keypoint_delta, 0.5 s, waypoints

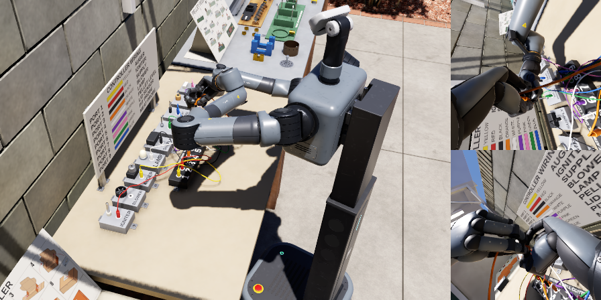R -83 1137 1543, 8 -4 -100, -97 -23 -7, 0, tips 17 33 107, 25 55 109, 6 45 63, -14 43 57. L -67 1120 1553, -63 78 -5, 8 0 -100, 5, tips 17 -34 123, 24 -57 124, 6 -55 125, -13 -40 65. Base. Camera 1361, 2 66 75, 100 -3 0

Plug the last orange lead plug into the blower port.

R500500500496499499504501500t503510496i499490495m500500501r500500500 L500500500500500506501500495t501488497i500504499m500507497r500500494 B500500500
